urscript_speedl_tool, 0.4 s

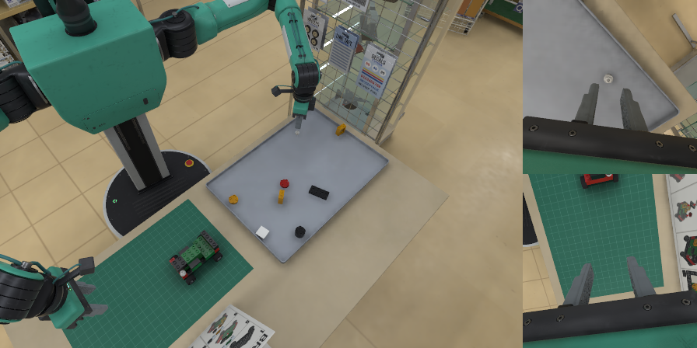R -352 749 165, 19 97 17, 68 -1 -74, 46. L 146 896 816, 0 100 0, 20 0 98, 30. Base. Camera 963, 1 84 55, 100 -1 0

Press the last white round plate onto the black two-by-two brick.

speedl(in_tool([0.000, 0.000, 0.000, 0.00, 0.00, 0.00]), a=5) # right
rq_move(149) # right
speedl(in_tool([0.003, -0.004, 0.000, 0.00, 0.00, 0.00]), a=5) # left
rq_move(185) # left
set_base([0.000, 0.000, 0.000])
